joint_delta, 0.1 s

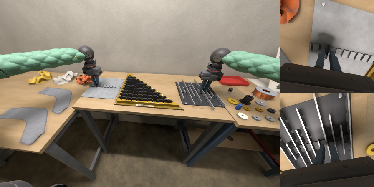R joints 99 64 -94 112 95 -92 48, 711 -366 42, 0 -1 -100, -1 -100 1, 16. L joints 107 66 -105 111 -84 88 -136, 710 406 35, 0 0 -100, 0 -100 0, 15. Torso joints 489. Base. Head 6 39. Camera 146 10 414, 77 8 -63, 11 -99 0

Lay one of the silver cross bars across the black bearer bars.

L499500500500500500500485 B500500500
